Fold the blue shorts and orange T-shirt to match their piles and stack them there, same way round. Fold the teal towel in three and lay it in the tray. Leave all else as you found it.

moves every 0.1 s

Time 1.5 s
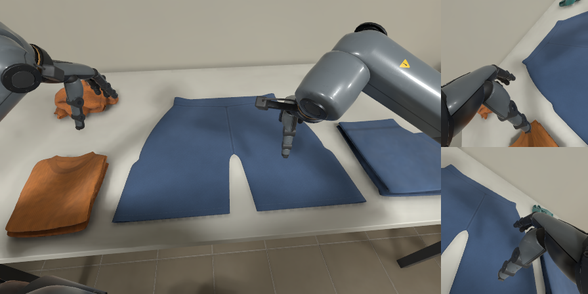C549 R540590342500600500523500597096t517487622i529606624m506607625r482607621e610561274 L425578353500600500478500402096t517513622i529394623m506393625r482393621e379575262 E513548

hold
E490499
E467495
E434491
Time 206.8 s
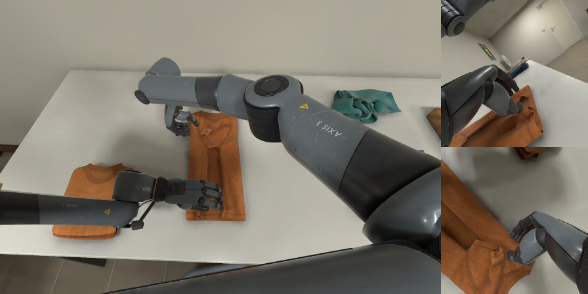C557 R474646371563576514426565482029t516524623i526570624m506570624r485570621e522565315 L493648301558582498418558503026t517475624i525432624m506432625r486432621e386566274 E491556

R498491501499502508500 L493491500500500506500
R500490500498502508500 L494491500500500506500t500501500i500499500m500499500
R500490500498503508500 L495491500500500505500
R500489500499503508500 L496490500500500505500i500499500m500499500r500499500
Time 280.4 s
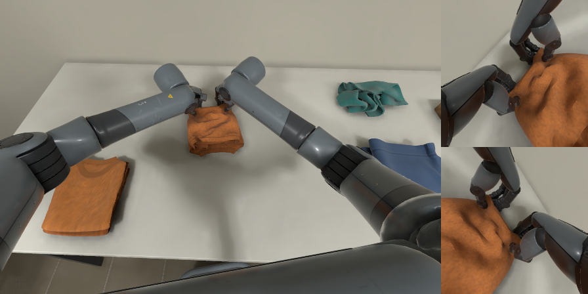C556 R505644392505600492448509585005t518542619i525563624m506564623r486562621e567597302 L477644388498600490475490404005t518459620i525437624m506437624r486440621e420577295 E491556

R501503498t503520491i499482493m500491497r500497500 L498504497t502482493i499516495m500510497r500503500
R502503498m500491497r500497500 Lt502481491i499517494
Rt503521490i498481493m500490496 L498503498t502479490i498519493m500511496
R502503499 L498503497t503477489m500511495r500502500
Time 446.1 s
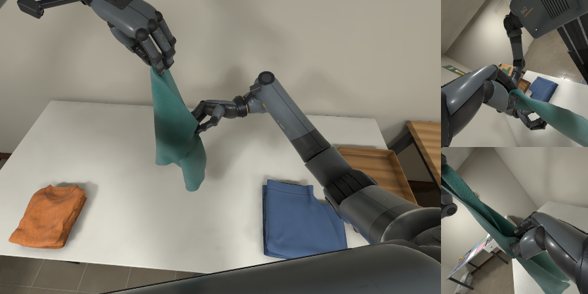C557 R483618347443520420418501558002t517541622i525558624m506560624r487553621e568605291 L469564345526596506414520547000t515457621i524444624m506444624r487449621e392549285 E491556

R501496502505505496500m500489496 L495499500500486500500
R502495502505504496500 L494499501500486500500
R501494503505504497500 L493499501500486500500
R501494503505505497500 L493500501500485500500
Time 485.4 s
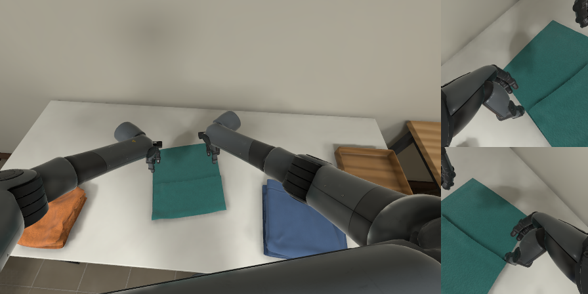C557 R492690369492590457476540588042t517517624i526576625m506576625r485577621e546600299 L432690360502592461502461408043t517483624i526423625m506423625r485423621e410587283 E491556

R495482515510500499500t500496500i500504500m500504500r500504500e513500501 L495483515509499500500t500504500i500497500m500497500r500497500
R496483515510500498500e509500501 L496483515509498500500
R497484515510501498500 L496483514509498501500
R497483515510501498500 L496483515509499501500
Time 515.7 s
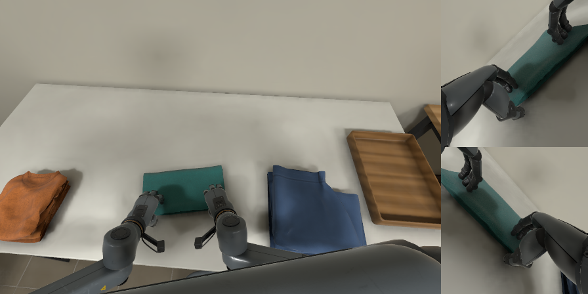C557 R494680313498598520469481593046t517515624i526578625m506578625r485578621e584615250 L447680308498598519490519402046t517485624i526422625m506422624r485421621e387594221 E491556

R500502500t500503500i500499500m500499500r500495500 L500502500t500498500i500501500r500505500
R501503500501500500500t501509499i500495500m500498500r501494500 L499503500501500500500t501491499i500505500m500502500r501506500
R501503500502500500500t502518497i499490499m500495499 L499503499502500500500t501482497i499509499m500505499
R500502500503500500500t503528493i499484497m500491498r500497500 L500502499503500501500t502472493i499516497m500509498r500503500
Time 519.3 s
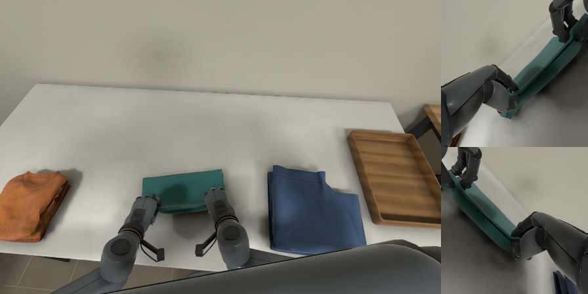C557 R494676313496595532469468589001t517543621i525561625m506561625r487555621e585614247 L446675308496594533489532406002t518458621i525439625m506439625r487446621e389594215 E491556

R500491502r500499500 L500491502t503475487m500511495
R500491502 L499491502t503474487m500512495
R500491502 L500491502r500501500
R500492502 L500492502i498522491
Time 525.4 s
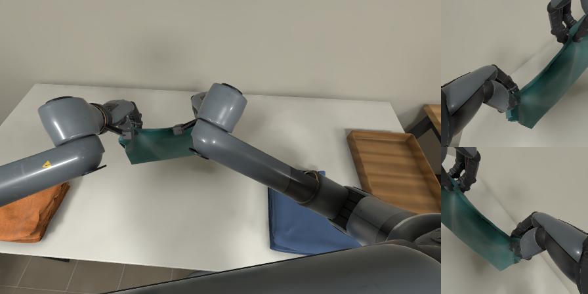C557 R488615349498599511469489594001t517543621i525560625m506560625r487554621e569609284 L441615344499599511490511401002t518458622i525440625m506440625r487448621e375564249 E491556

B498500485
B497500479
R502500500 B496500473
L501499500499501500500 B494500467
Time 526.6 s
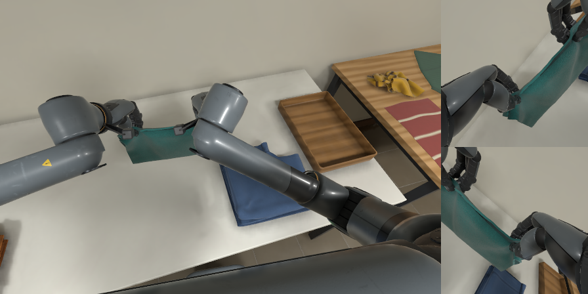C557 R488615349498599511469489594001t516543621i525560625m506560625r487554621e570609284 L441615344499599510490510401002t519458622i525440625m506441625r487448621e375563249 E491556

R501499499 B488501429
Rr500499500 B487501426
B487501423
R501500500 B486501421
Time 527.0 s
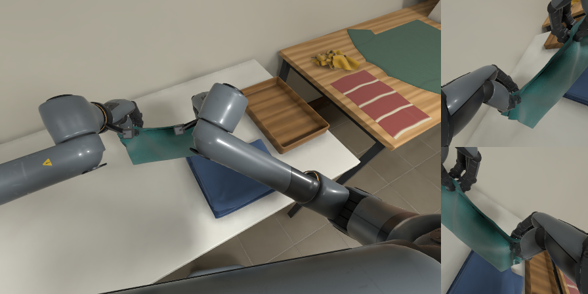C557 R489615349498599511469489594001t516543621i525559625m506560625r487553621e570609284 L441615344499599510490510401002t519458622i525440625m506441625r487448621e375564249 E491556

B486501419
B486501417
B486501416
L500500500 B486501415
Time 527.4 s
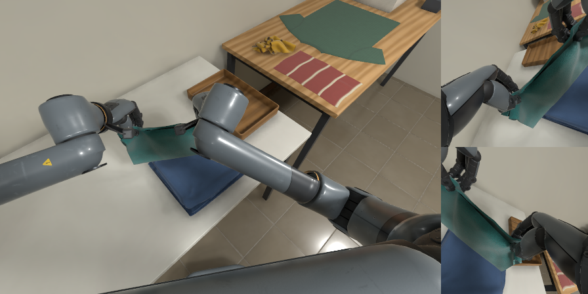C557 R489615349498599511469489594000t515543621i525559625m506560625r487553621e572609281 L441615344499599510490510401001t520458622i525440625m506441625r487448621e376564253 E491556

B486502415
B485502415
B485502416
B486502418
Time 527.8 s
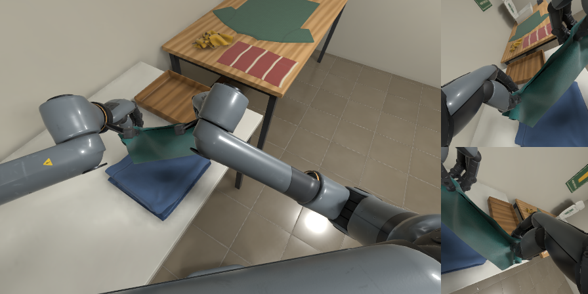C557 R489615349498599511469489594000t515543621i525558624m506560625r487553621e570609284 L441615344499599510490510401001t520458622i525440625m506441625r487448621e375564249 E491556

B486502419
B486502421
B487502423
B488502425
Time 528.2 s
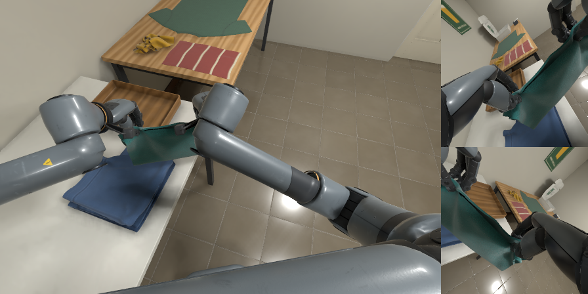C557 R489615349498599511469489594000t515543621i525558624m506561625r487553621e572609281 L441615344499599510490510401001t521458622i525440625m506441625r487448621e376564252 E491556

Lm500511495 B488502428
Lt501472485 B488502431
B489501434
R499499499 B489501438
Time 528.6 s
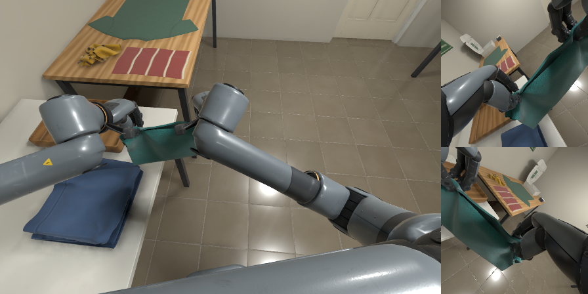C557 R489615349498599511469489594000t514543621i525558624m506561625r487553621e570609284 L441615344499599510490510401001t521458622i525440625m506442625r487448621e375564250 E491556

L499500499 B490501442
Lm500511495 B491501446
B492501450
B493501454
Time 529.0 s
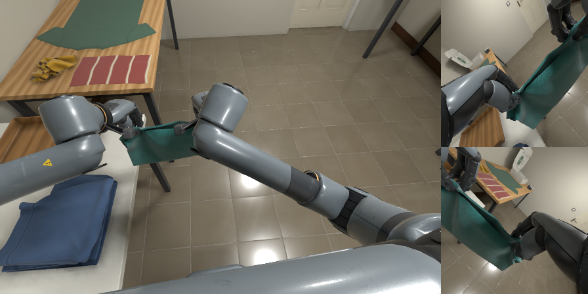C557 R488615349498599511469489594000t514543621i524558624m506561625r487553621e569609284 L441615344499599510490510401001t522458622i525440625m506442625r487448621e375564249 E491556

B494501459
Lt500471485r500501500 B494501465
L499500499 B495501470
R499500499 B496501476
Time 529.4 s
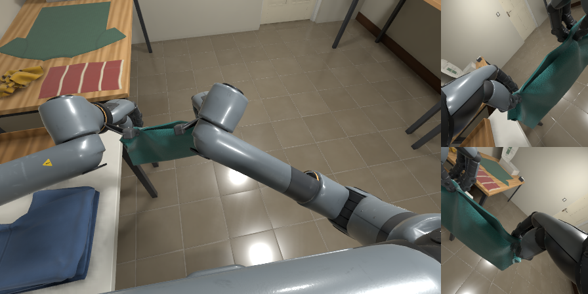C557 R488615349498599511469489594000t514543621i524558624m506561625r487553621e569609284 L441615344499599510490510401000t522458622i525440625m506443625r487449621e374564249 E491556

B497501481
L499500500 B498501486
B499501492
L499500500 B501501498
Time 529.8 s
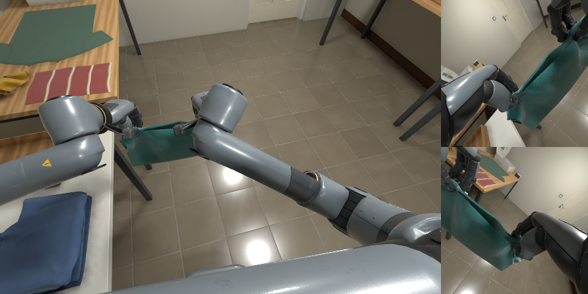C557 R488615349498599511469489594000t514543621i524558624m506561625r487553621e569609284 L441615344499599510490510401000t522458622i525440625m506443625r487449621e374563249 E491556

B506501507
B513501517
B521502526
R497501503 L497501503500499500500 B528502532
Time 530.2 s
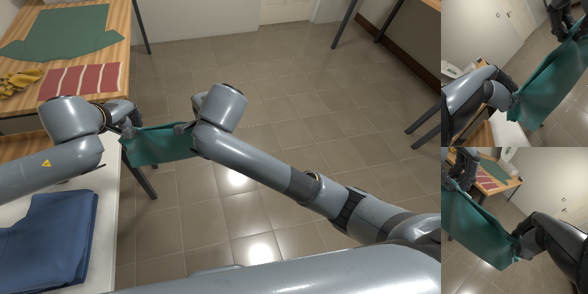C556 R488615349498599511469489594000t514543621i524558624m506561625r487553621e567609288 L441615344499599511490510401000t522458622i525440625m506443625r487449621e373563249 E491556

B535502538
L499501501 B541502545
B546502554
B549503561
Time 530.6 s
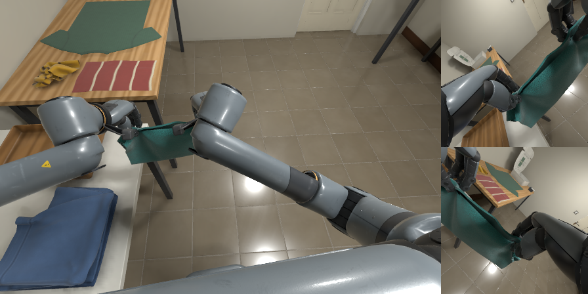C557 R488615349498599511469489594000t514543621i525558624m506561625r487553621e569609285 L440615344499599511491510401000t521458622i525440625m506442625r487449621e374563249 E491556

R498500500 B553503567
B555503571
R498500500500499499500 B557503572
L498500500 B557504575
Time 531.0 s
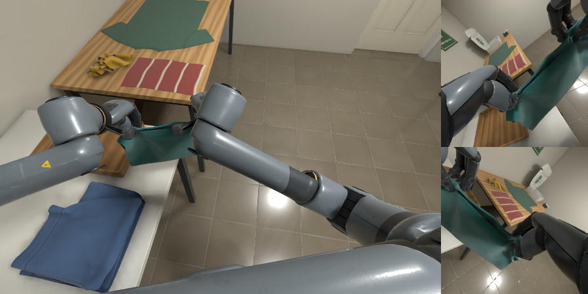C557 R488615349499599511468489594000t515543621i525558624m506560625r487553621e569609284 L440615344499599510491510401000t521458622i525440625m506442625r487449621e374563249 E491556

R500500500500500500500 B557504575
B555503572
B552503567
B548503565
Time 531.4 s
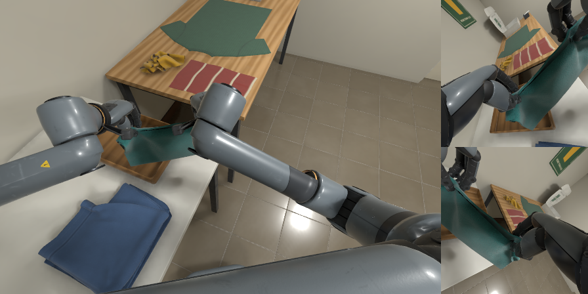C557 R488615349499599511468489594000t515543621i525558624m506560625r487553621e569609284 L440615344499599510490510401001t520458622i525440625m506442625r487449621e374563248 E491556

B544503559
L501499498 B539502550
B533501541
R502499498 B526501533
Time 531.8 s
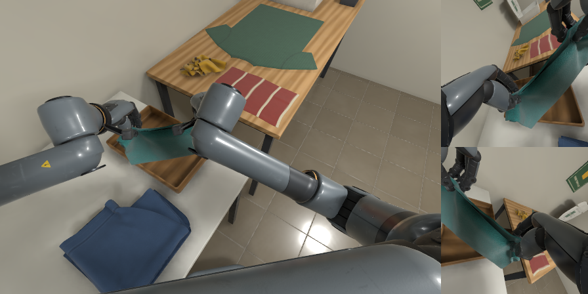C557 R488615349499599511468489594000t515543621i525558624m506560625r487553621e569609284 L441615344499599510490510401001t520458622i525440625m506442625r487449621e375563248 E491556

B519501524
L502498498 B512500514
R502498498
hold
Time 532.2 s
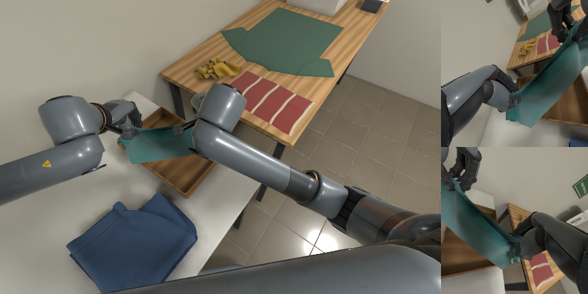C557 R488615349499599511468489594000t515543621i525558624m506560625r487553621e570609284 L441615344499599510490510401001t519458622i525440625m506442625r487449621e375563248 E491556

hold
hold
hold
hold
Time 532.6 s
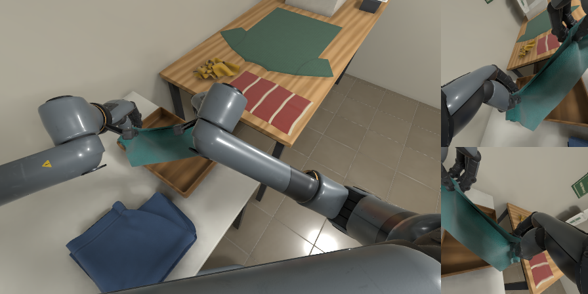C557 R488615349498599511468489594000t515543621i525558624m506560625r487553621e569609285 L441615344499599511490510401001t519458622i525440625m506442625r487449621e374564249 E491556

hold
hold
hold
hold
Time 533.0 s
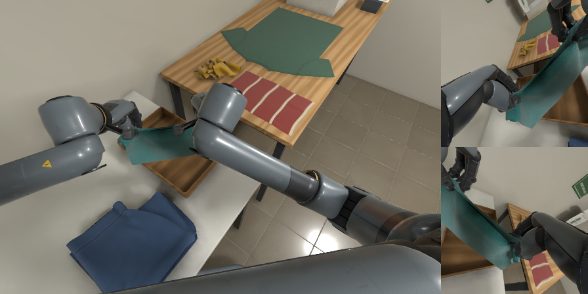C557 R488615349499599511468489594000t515543621i525558624m506560625r487553621e569609284 L441615344499599510490510401001t519458622i525440625m506442625r487449621e375564249 E491556

hold
hold
hold
hold
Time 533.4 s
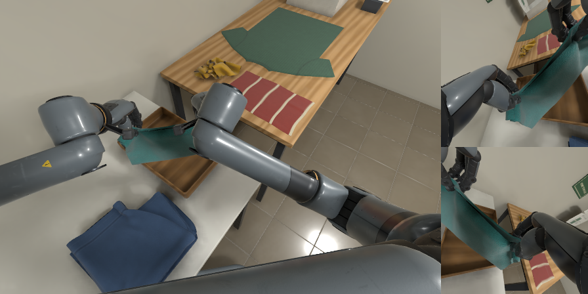C557 R488615349499599511468489594000t515543621i525558624m506560625r487553621e569609284 L441615344499599510490510401001t519458622i525440625m506442625r487449621e375564249 E491556

hold
hold
hold
hold
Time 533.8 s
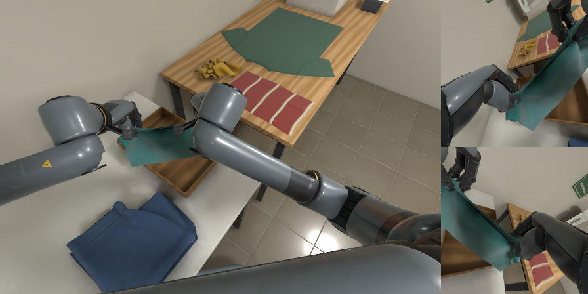C557 R488615349499599511468489594000t515543621i525558624m506560625r487553621e569609284 L441615344499599510490510401001t519458622i525440625m506442625r487449621e375563249 E491556

hold
hold
hold
hold
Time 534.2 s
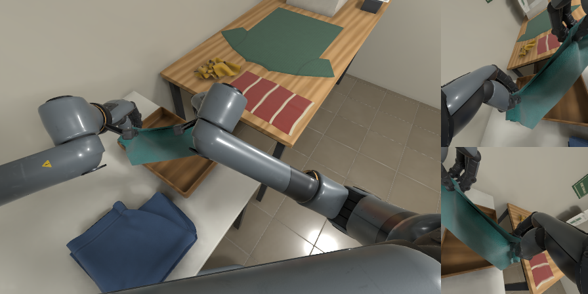C557 R488615349499599511468489594000t515543621i525558624m506560625r487553621e569609284 L441615344499599510490510401001t519458622i525440625m506442625r487449621e375563249 E491556

hold
hold
hold
hold
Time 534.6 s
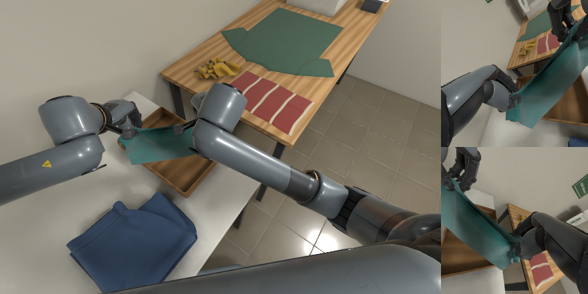C557 R488615349499599511468489594000t515543621i525558624m506560625r487553621e569609284 L441615344499599510490510401001t519458622i525440625m506442625r487449621e375563249 E491556

hold
hold
hold
hold
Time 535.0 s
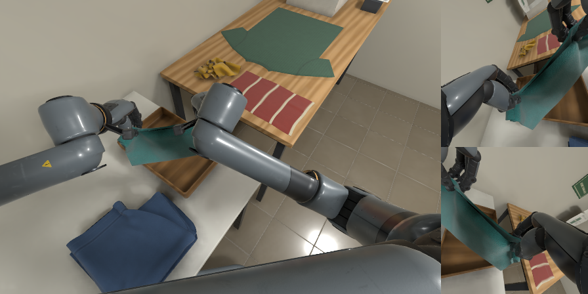C557 R488615349499599511468489594000t515543621i525558624m506560625r487553621e569609284 L441615344499599510490510401001t519458622i525440625m506442625r487449621e375563249 E491556

hold
hold
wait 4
R500500502500502500500 L500500506500502500500
R500500505500504500500 L499500512500504500500
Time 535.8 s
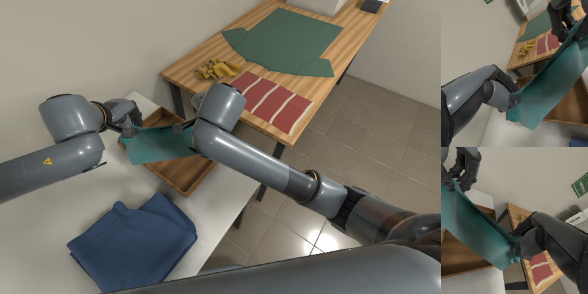C556 R488615350499599511470489595000t515543621i525558624m506560625r487553621e569609285 L441615346499599510488510401001t519458622i525440625m506442625r487449621e375564250 E491556

R500501507500505500500 L499501515500505500500
R500501507500505500500 L499501516500506500500
R500501507499506500500 L499501516500506500500
R500501507499506500500 L499500517500506500500
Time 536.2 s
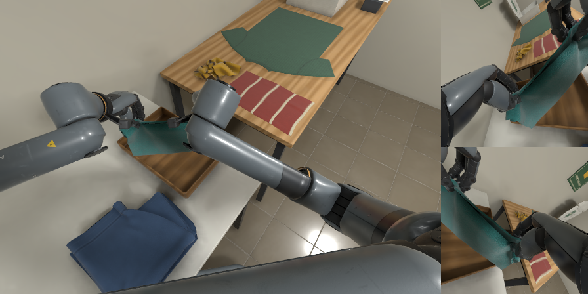C557 R488615353499599510478490597000t515543621i525558624m506560625r487553621e566609286 L440616352500599510481510402001t520458622i525440625m506442625r487449621e376564253 E491556

R500501507500506500500 L499501517500506500500
R499502507500506500500 L499501518500506500500
R499502507500506500500 L500501518500506500500
R500502507500507500500 L500502518500506500500
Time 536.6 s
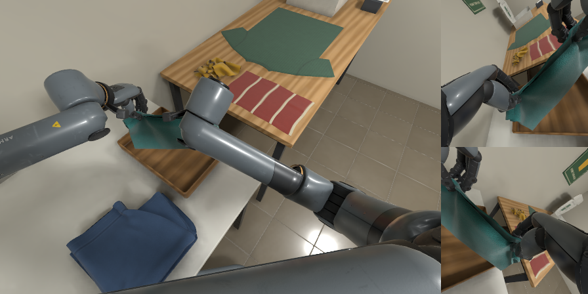C557 R488616356501600510488490599000t515543621i524558624m506560625r487553621e563609287 L440616361501600509471509405001t520458622i525440625m506442625r487449621e378564259 E491556

R500502508500507500500 L500502519500507500500
R499502508500507500500 L501502519500507500500
R499502508500507500500 L501502519500507500500
R499503508499507500500 L501502519500507500500
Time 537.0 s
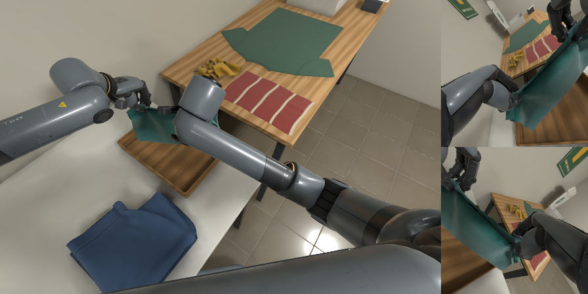C557 R488617359501600510498490600000t515543621i524558624m506560625r487553621e559608289 L441618368501600509462508408001t520458622i525440625m506442625r487449621e381565265 E491556

R499503508499507500500 L501502519500507500500
R499503508500507500500 L502502519500507499500e508496516
R499503508500507500500 L502503519501507499500
R499503507500507500500 L502502520501507500500
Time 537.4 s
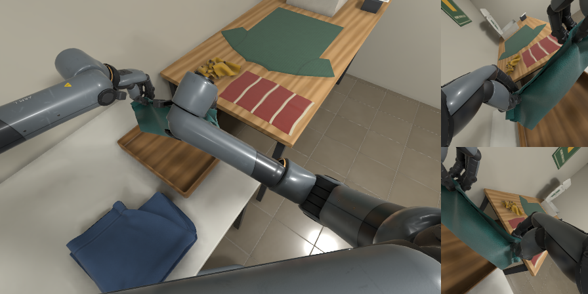C557 R487619363502600508508492599000t515543621i524558624m506560625r487553621e555608290 L441619377503600508452509413000t520458622i525440625m506442625r487449621e385564272 E491556

R499503507500508500500e495494507 L503503519500507500500
R499503507500508500500e496493509 L504503519500508500500
R499504508500507500500e496493509 L504504519500508500500
R498505507500507500500e496494509 L503504519500507500500
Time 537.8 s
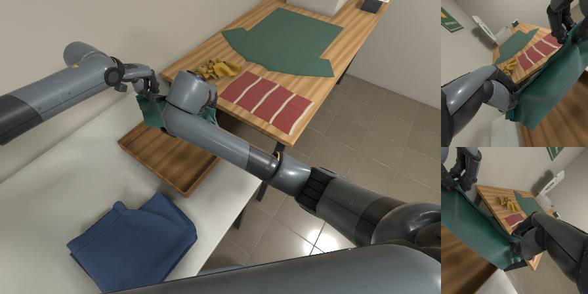C557 R486621367503600508521492597000t514543621i524558624m506560625r487553621e553605293 L443621386504600507441508420000t521458622i525440625m506442625r487449621e391564280 E491556

R499504507500507500500e495493508 L503504518501507500500
R499504507500507500500e495493508 L503504517501507500500
R498504506500507500500e495493508 L504503517501507500500
R499505506500507500500e494494507 L504504517500507500500
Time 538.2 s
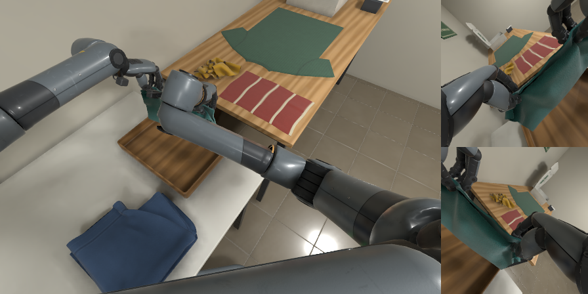C557 R486623370504600507532492595000t514543621i524558624m506560625r487553621e551602297 L445623394505600507433509427000t521458622i525440625m506443625r487449621e399565288 E491556

R499504507500507500500e493495505 L504504517500507500500
R499504506500507500500 L504504516501507500500
R498504506500506500500 L504504515501506501500
R498504505500506500500 L504504514500506501500
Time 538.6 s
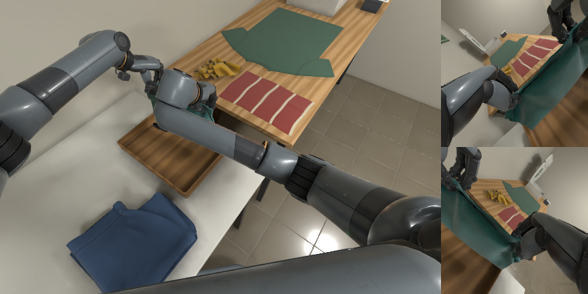C557 R485625373505600507540492591000t514543621i524558624m506560625r487553621e547601299 L446625400505600507426509433000t521458622i525440625m506443625r487449621e410566295 E491556

R499504505500506500500 L504504514500505500500
R499503505501505500500 L504504513501505500500
R499502503 L503503507
R500501500500501500500
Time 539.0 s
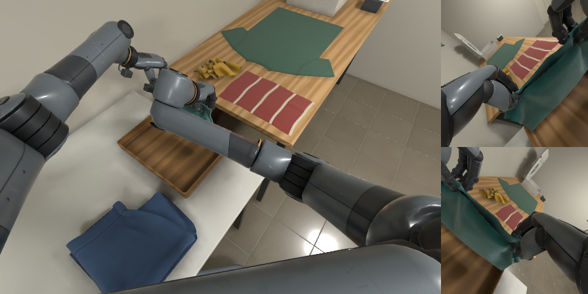C557 R484626375506600507546491588000t514543621i524558624m506560625r487553621e543600299 L448626405506600507422509438000t521458622i525440625m506443625r487449621e424563301 E491556

hold
L498499499500500500500
hold
hold
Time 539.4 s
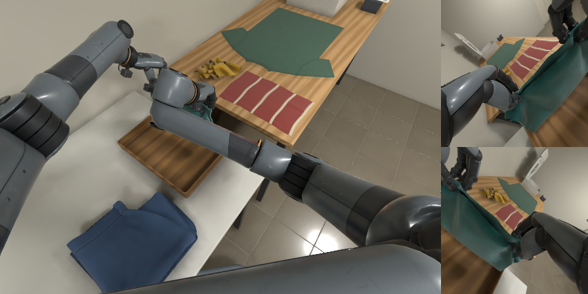C557 R485626375506600507546491588000t514543621i524558624m506560625r487553621e544600299 L448626405506600507422509438000t521458622i525440625m506443625r487449621e425563302 E491556

hold
hold
hold
hold
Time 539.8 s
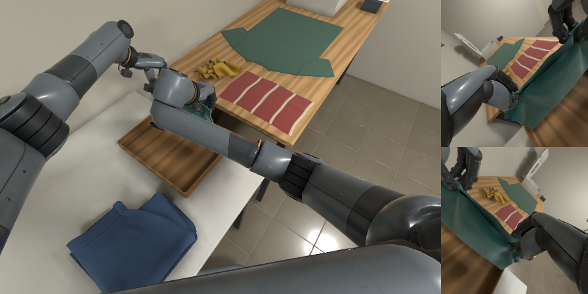C557 R485626375506600507546491588000t514543621i524558624m506560625r487553621e544600299 L448626405505600507422509438000t521458622i525440625m506443625r487449621e425563302 E491556

hold
hold
hold
hold
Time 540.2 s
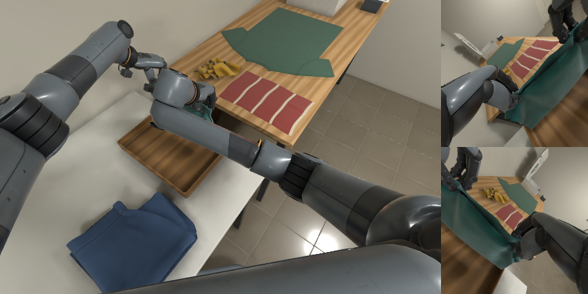C557 R485626374506600507546491588000t514543621i524558624m506560625r487553621e544600299 L448626405505600507422508438000t521458622i525440625m506443625r487449621e425563302 E491556

hold
hold
hold
hold
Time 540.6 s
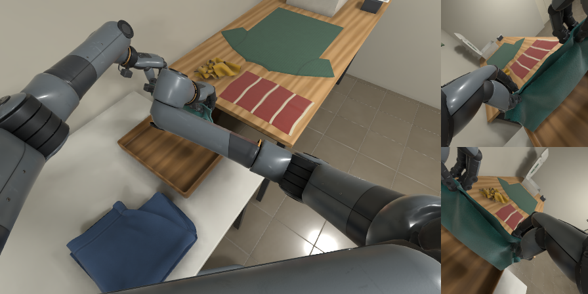C557 R485626375506600507546491588000t514543621i524558624m506560625r487553621e544600299 L448626405505600507422509438000t521458622i525440625m506443625r487449621e425563302 E491556

hold
hold
hold
hold
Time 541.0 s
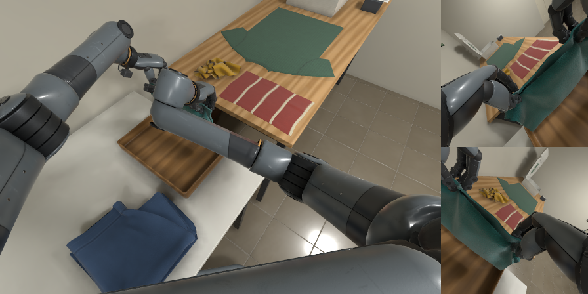C557 R485626375506600507546491588000t514543621i524558624m506560625r487553621e544600299 L448626405505600507422509438000t521458622i525440625m506443625r487449621e425563302 E491556

hold
hold
hold
hold
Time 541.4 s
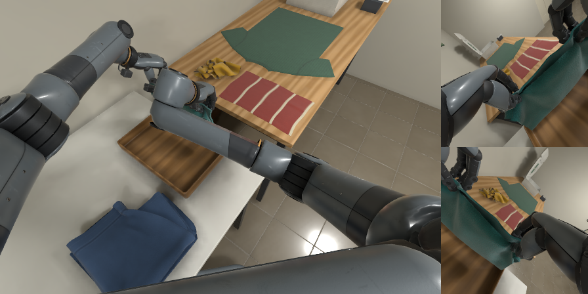C557 R485626375506600507546491588000t514543621i524558624m506560625r487553621e544600299 L448626405505600507422509438000t521458622i525440625m506443625r487449621e425563302 E491556

hold
hold
hold
hold
